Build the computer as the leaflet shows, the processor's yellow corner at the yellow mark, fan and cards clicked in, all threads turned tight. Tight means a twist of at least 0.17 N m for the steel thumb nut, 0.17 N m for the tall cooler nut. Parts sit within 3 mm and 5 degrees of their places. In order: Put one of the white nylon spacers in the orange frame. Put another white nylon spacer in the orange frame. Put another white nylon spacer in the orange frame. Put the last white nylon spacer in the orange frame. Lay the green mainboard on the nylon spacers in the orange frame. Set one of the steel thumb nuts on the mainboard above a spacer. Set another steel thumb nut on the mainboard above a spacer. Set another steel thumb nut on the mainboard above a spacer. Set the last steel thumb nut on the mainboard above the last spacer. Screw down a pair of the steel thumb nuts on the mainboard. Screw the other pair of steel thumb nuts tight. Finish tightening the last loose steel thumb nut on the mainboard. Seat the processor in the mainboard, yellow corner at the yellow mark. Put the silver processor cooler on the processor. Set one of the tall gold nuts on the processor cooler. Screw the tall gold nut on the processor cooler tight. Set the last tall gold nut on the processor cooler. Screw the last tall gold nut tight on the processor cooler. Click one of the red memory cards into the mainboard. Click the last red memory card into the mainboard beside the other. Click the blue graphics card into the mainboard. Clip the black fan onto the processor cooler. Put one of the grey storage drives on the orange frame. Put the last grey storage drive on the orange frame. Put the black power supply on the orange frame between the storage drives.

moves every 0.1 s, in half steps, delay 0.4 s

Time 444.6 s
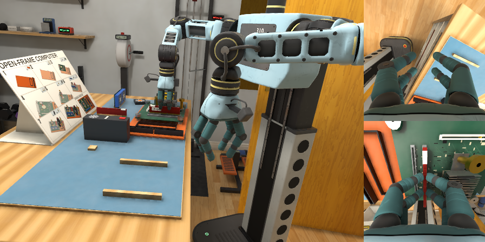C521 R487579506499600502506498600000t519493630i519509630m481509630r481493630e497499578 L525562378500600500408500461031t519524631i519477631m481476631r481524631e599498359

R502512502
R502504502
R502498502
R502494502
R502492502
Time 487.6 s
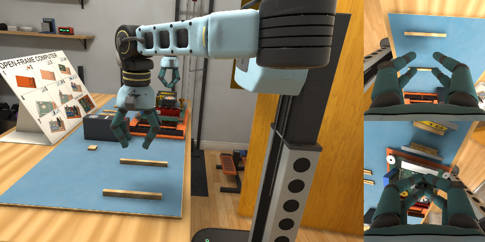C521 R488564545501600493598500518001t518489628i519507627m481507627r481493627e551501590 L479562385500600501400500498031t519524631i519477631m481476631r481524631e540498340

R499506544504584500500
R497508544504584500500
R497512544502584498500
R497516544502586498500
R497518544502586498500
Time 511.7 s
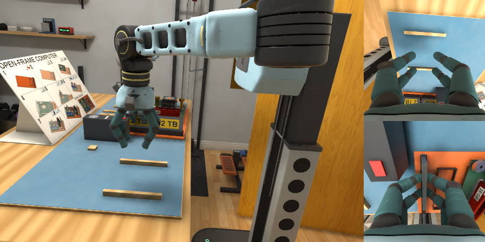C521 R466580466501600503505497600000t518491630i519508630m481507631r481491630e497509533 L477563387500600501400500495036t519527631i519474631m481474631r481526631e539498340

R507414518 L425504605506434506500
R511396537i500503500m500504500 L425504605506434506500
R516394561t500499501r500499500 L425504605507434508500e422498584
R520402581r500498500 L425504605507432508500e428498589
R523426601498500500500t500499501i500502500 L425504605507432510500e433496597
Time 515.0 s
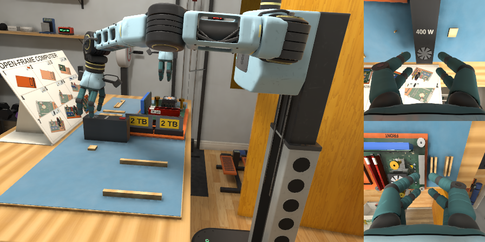C521 R483555547500600500505500600015t519484631i519516631m481515631r481484631e547501589 L426569453483598500496500400051t519534631i519466631m481467631r481533631e493500403

L542496495501500486500e501490488
L562494494500500478500
L570494495500500474500
L562502496500500478500
L546510497499500482500
L528510498499500490500
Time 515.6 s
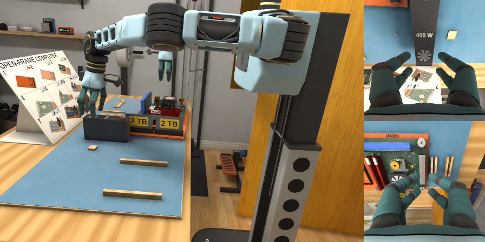C521 R483555546500600500505500600015t519484631i519516631m481515631r481484631e546501589 L428569453484599500496500400051t519534631i519466631m481467631r481533631e493499402

hold
hold
hold
hold
hold
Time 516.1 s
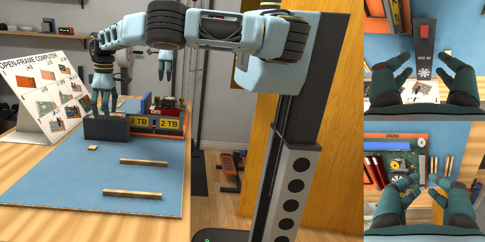C521 R483555546500600500505500600015t519484631i519516631m481515631r481484631e546501589 L440570452499600500496500400051t519534631i519466631m481467631r481533631e494499399

L502514498
L502528498
L502538498
L502536498t500494500i500506500m500506500r500494500
L502526498500500500500t500488500i500512500m500512500r500488500
L504516498t500488500i500512500m500512500r500488500
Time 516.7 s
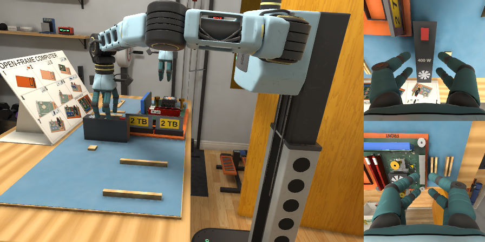C521 R483555546500600500505500600015t519484631i519516631m481515631r481484631e546501589 L440571452500600500496500400051t519534631i519466631m481467631r481533631e494499399

L504508498t500496499i500505499m500506499r500495499
Lt500485494i500522492m500524491r500478492
Lt500472487i500540479m500541478r500460479
Lt500466483i500547471m500548469r500453471
Lt500467484
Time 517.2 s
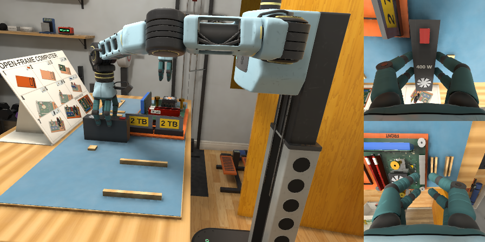C521 R483555546500600500505500600015t519484631i519516631m481515631r481484631e546501589 L440577452500600500496500400037t519526632i519473631m481473632r481526631e493503400

Lt500468484
L502486498
L502460498
L502424498e502458496
L504390500
L517372507
R506498498 L536374524
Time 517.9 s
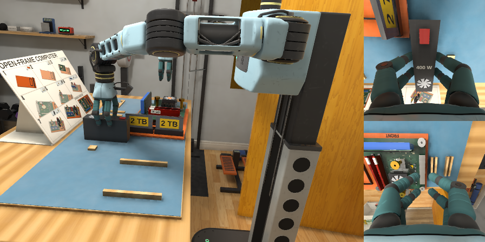C521 R483555546500600500505500600015t519484631i519516631m481515631r481484631e546501589 L440577452500600500496500400033t519524630i519475630m481475631r481524630e494503400

L557398544
L577434563500502500500e505462514
L591464576e504472522
L602482583e504476528
L606490585e502484534
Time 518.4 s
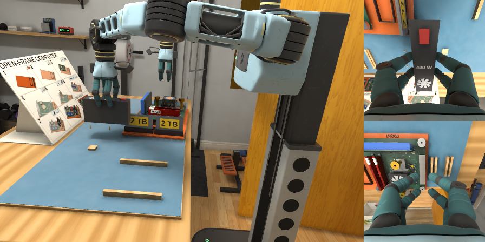C521 R483555546500600500505500600015t519484631i519516631m481515631r481484631e547501589 L442558454500600500496500400033t519524630i519475630m481475631r481524630e494493398

L606492585502502498500e501490542
L604498583e501492548
L604506581e502496556
L589528570e502506554
L566560552e499522544
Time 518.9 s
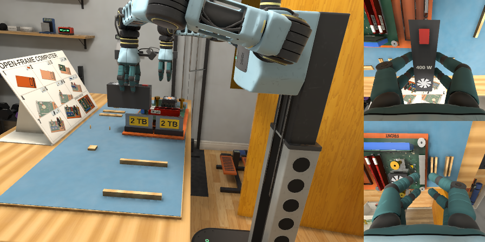C521 R483556546500600500505500600015t519484631i519516631m481515631r481484631e547501589 L459550469499600500496500400033t519524630i519475630m481475631r481524630e495487401

L540582529
L519584511
L508562501
L504532498
L504510498
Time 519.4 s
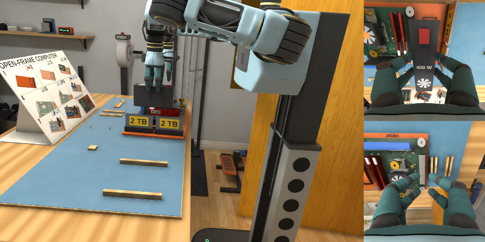C521 R483556546500600500505500600015t519484631i519516631m481515631r481484631e546501589 L478555485500600500495500400033t519524630i519475630m481475631r481524630e495487411

hold
hold
hold
L505496480500502504500
L506498464501502508500
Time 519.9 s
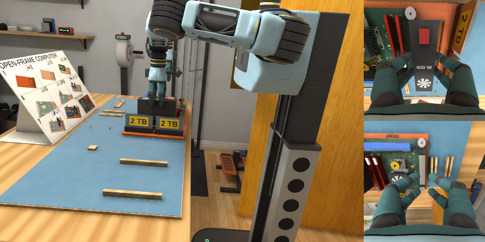C521 R483556546500600500505500600015t519484631i519516631m481515631r481484631e546501589 L480568487501600500495500400033t519524630i519475630m481475631r481524630e495493414

L507500455501502512500
L507500457501502510500
L506504472
L505506484e500498494
L504508494500500502500t500469485m500547469
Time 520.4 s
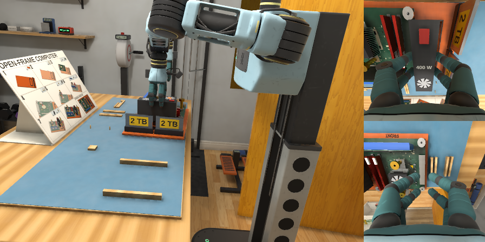C521 R483556546500600500505500600015t519484631i519516631m481515631r481484631e546501589 L481568485499600500494500400033t519524630i519475630m481475631r481524630e494492412

L504510498
L506506498
L508502495500500498500
L506498496500500496500
L502500498500500494500
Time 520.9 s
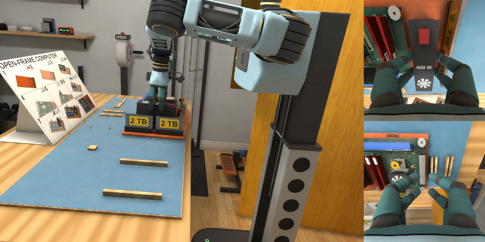C521 R483556546500600500505500600015t519484631i519516631m481515631r481484631e546501589 L481570479494600501493500400033t519524630i519475630m481475631r481524630e494491407

L498502498499500492500
L496506500
L498508498500500496500
L500508498
hold
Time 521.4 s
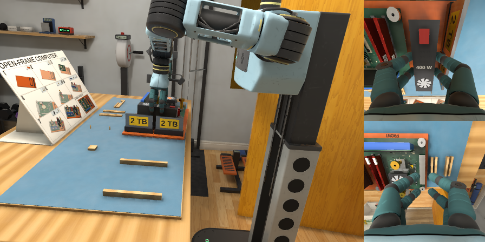C521 R483556546500600500505500600015t519484631i519516631m481515631r481484631e546501589 L482572479496600501493500400033t519524630i519475630m481475631r481524630e494492407

hold
hold
L502502498t500483495i500527490m500528489r500474490
Lt500499500i500499500m500499500r500499500
Lt500502500i500498500m500498500r500502500
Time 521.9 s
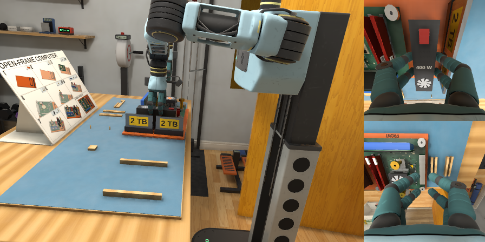C521 R483556546500600500505500600015t519484631i519516631m481515631r481484631e546501589 L481574479499600500493500400033t519524630i519475630m481475631r481524630e494494408

Lt500504500i500496500m500496500r500504500
Lt500504500i500497500m500497500r500504500
hold
Lt500502500m500497500r500502500
Lt500502500i500498500r500502500
Lt500502501
L502498498
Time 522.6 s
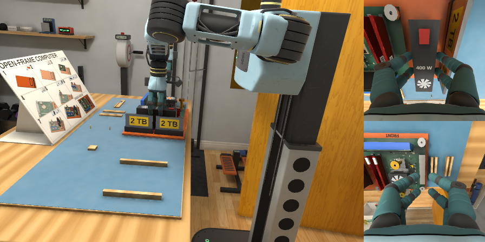C521 R483556546500600500505500600015t519484631i519516631m481515631r481484631e546501589 L481574479499600500493500400040t519528630i519471630m481471631r481528631e494495408

Li500499501r500502501
hold
Lr500501500
hold
L502482498
L502456496
L502442474t500511500i500489500m500489500r500511500e504468472
L501446434e508462435
L499460398e513466403
L497476374500500498500e520476384
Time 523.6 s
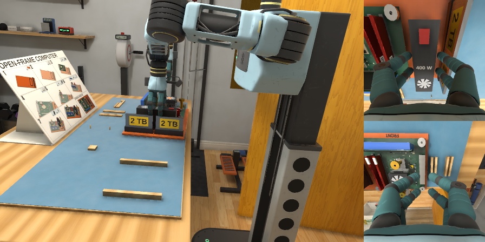C521 R483556546500600500505500600015t519484631i519516631m481515631r481484631e546501589 L481574479499600500493500400047t519532631i519468631m481468631r481532631e494494408

L499486366
L499490364
L499492364
L498492362e554498386
L498492362e563500391
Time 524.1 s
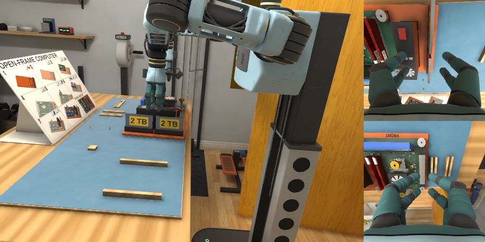C521 R483556546500600500505500600015t519484631i519516631m481515631r481484631e546501589 L480565466498600501493501400068t519542631i519458631m481458631r481542631e496488393

L498494362e571506395
L496494362e577514400
L496494362e582516410
L498492362e587518418
L498492362
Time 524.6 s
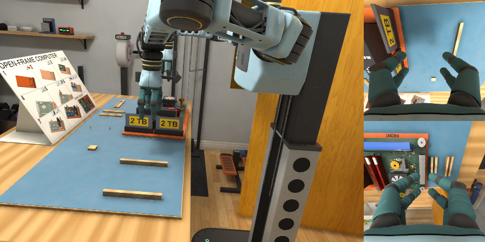C521 R483555546500600500505500600015t519484631i519516631m481515631r481484631e546501589 L479563438499600501493501400069t519543631i519457631m481458631r481543631e506487368

L498492362
L499494364
L498498380
L499508404
L502512436496500498500
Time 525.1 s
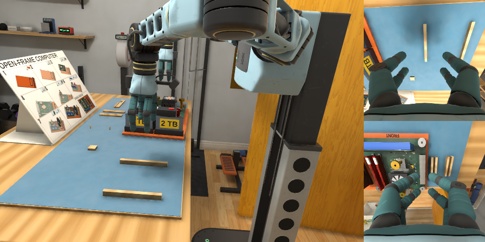C521 R483555546500600500505500600015t519484631i519516631m481515631r481484631e546501589 L478561410499600501493501400069t519543631i519457631m481458631r481543631e524490349

L502510466
hold
hold
hold
hold
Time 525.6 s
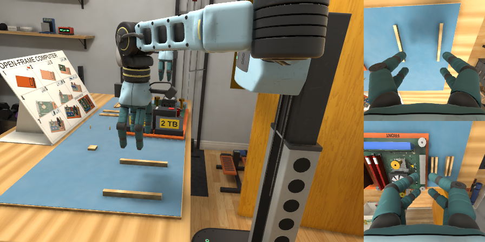C521 R483555546500600500505500600015t519484631i519516631m481515631r481484631e546501589 L478561387499600501493501400069t519543631i519457631m481458631r481543631e538496340

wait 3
L500500502
hold
hold
L502498500
hold
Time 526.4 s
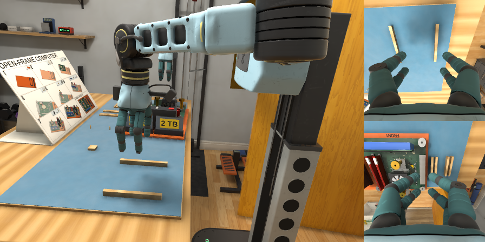C521 R483555546500600501505499600015t519484631i519516631m481515631r481484631e546501589 L478562386500600500493500400069t519543631i519457631m481458631r481543631e539496340

R502498504t500494500i500506500m500506500r500494500
R507490518t500483500i500517500m500518500r500483500
R512482535
R515476549i500512500r500488500
R516474557
R516472559
R516472557
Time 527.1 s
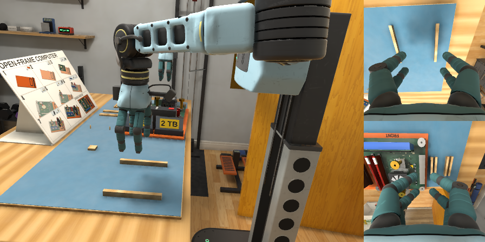C521 R483555547500600501505499600027t519478631i519521631m481521631r481479631e547501589 L478562386500600500493500400069t519543631i519457631m481458631r481543631e538496340

R516474555
R516476551
R513482537
hold
hold
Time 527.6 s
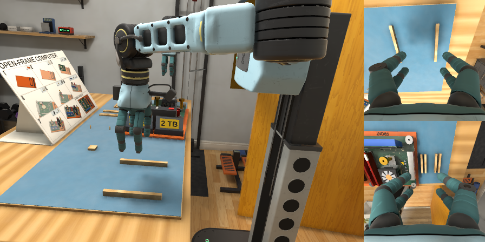C521 R486550558500600500505500600049t519467631i519533631m481533631r481467631e555501591 L478562386500600500493500400069t519543631i519457631m481458631r481543631e538496340

hold
hold
hold
hold
hold
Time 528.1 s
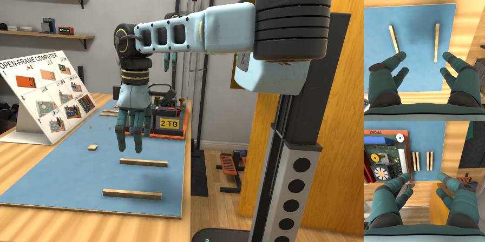C521 R488547565500600500505500600049t519467631i519533631m481533631r481467631e559501591 L478562386500600500493500400069t519543631i519457631m481458631r481543631e538496340

hold
hold
hold
hold
hold
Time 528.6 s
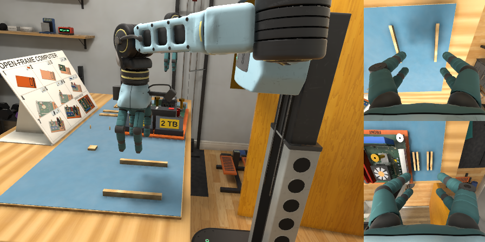C521 R488547565500600500505500600049t519467631i519533631m481533631r481467631e559501591 L478562386500600500493500400069t519543631i519457631m481458631r481543631e538496340

hold
hold
hold
hold
hold
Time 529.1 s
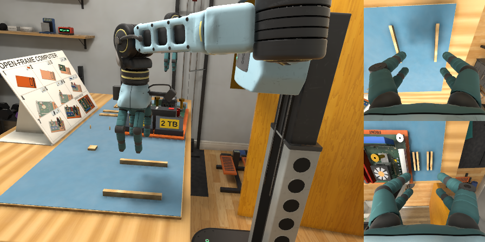C521 R488547565500600500505500600049t519467631i519533631m481533631r481467631e559501591 L478562386500600500493500400069t519543631i519457631m481458631r481543631e538496340

done
